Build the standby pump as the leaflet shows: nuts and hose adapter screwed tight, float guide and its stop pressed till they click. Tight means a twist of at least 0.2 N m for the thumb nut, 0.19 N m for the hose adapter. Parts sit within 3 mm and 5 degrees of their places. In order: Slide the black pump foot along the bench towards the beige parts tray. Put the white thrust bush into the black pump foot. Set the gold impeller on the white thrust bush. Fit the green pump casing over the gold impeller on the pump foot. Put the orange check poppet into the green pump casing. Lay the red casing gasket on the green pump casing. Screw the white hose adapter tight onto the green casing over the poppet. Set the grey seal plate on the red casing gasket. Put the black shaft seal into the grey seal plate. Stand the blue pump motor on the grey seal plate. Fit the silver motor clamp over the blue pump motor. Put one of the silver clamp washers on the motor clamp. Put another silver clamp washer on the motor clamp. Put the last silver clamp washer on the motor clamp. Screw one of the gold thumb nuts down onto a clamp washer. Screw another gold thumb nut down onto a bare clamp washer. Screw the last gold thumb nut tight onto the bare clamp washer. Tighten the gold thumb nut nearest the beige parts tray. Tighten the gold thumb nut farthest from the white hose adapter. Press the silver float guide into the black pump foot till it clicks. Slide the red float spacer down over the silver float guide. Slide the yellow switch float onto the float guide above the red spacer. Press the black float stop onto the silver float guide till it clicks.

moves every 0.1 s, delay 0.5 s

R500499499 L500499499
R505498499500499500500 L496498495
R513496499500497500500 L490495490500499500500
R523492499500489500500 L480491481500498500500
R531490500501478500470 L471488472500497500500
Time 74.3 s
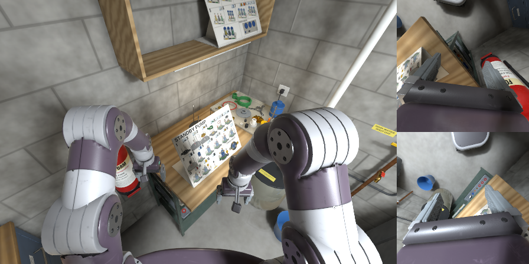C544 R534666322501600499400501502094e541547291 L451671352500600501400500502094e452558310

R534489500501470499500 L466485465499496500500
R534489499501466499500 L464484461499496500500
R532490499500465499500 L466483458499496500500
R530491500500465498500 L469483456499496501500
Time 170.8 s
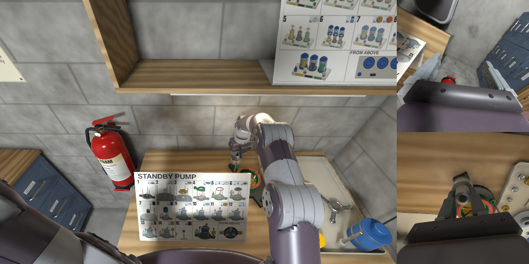C544 R552679385501600500591499542041e550583327 L405650278500600500404500472094e445539262

R500499499500444500500
R500499499500445499500
R500499499501445499500
R500499499501445500500
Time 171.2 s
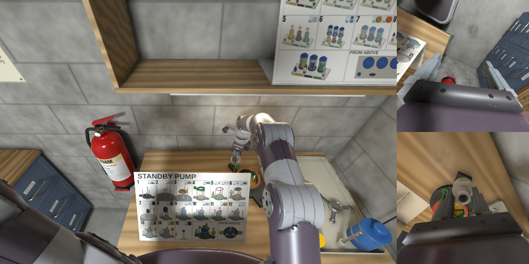C544 R551679385500600500530500595041e550583327 L405650278500600500404500472094e445539262

R501499499500445500500
R501499499500445499500
R500499499500445499500
R500499499501444499500
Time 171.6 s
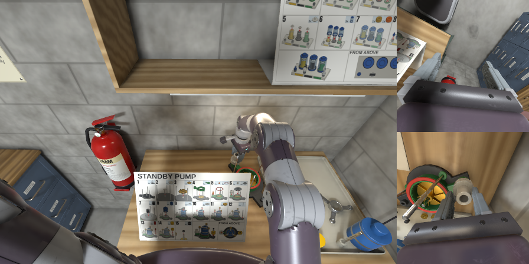C544 R551679385500600500449500586041e550583327 L405650278500600500404500472094e445539262

R500499499501445500500
R501499498500445500500
R501499499500445499500
R500500499501445499500
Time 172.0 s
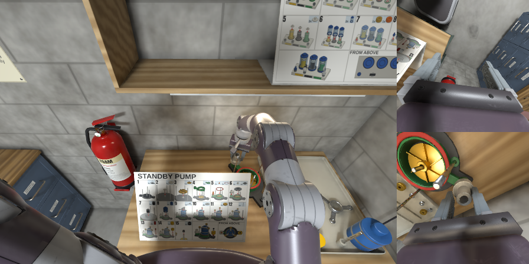C544 R551679385500600500402500520041e550584327 L405650278500600500404500472094e445539262

R500500499501445499500
R501499499500445499500
R500499499500445500500
R500499499501445500500
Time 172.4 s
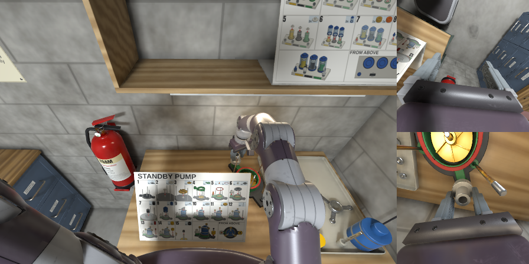C544 R552678385500600500420500440041e550584327 L405650278500600500404500472094e445539262

R501499499501444500500
R501499499501444499500
R500499499501445499500
R500499499500445499500
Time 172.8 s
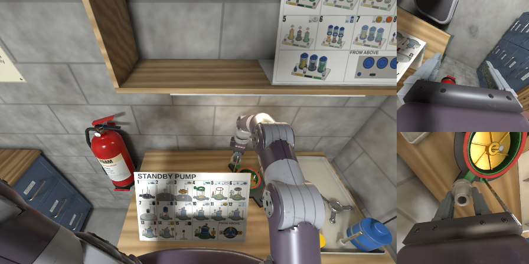C544 R552679385500600500490500400041e550584327 L405650278500600500404500472094e445539262

R500499499500449500500
R500499499501468500500
R501499499501489500500
hold
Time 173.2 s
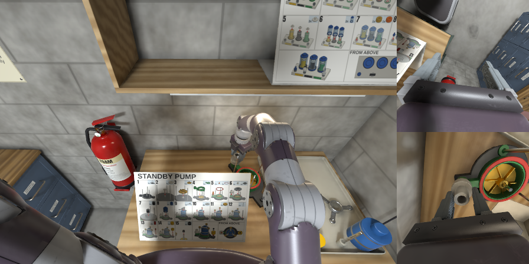C544 R551679385500600500568500426041e550583327 L405650278500600500404500472094e445539262

hold
R500499499500522500460
R500500499499544501500
R501500498499551501500
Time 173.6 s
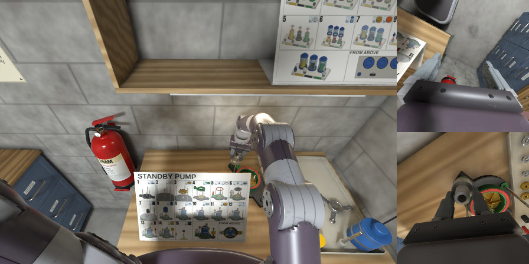C544 R551679385500600500597500477041e550583327 L405650278500600500404500472094e445539262

R502500498499552501500
R502500498500552501500
R502501498499552501500
R502501498499552501500
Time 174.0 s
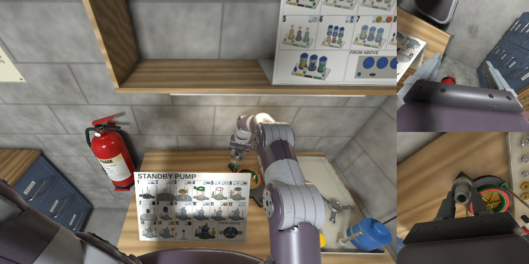C544 R551678385500600500590500457030e550584327 L405650278500600500404500472094e445539262

R502501497499552501500
R502501497500551501500
R502501497500552501500
R503501497500552501500
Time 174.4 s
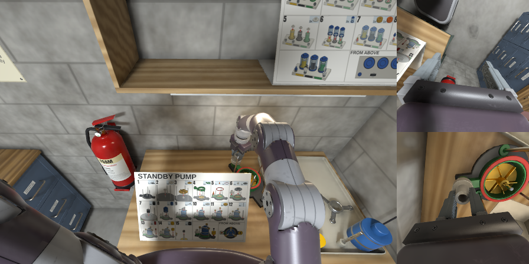C544 R551678385500600501533500406030e550584327 L405650278500600500404500472094e445539262

R503501497499552501500
R502501497499552501500
R502501497500551501500
R502501497500551501500
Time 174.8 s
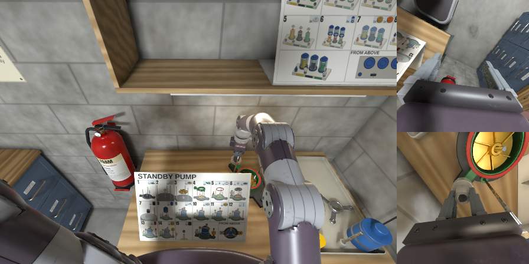C544 R551678385500600500458500409030e550583327 L405650278500600500404500472094e445539262

R502501497499552501500
R502501496499552501500
R501501496499552501500
R501501497499552501500
